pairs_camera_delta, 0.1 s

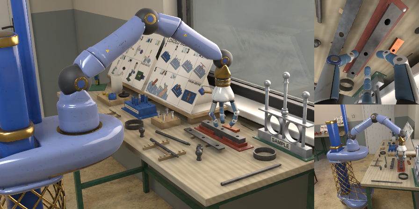R 260 67 1823, 5 95 30, 86 -19 47, 50, tips 0 -32 149, 28 20 147, -28 19 148. Base. Camera 710, -5 -95 -31

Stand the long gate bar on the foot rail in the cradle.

position x=-1 y=-12 z=-4 rotation rx=-0.1 ry=-0.1 rz=+0.1 grip=+23 thumb thumb_x=+0 thumb_y=-12 thumb_z=-1 index index_x=+14 index_y=+5 index_z=+0 middle middle_x=-12 middle_y=+4 middle_z=-1 | base forward=+0 left=+0 turn_left=+0.0
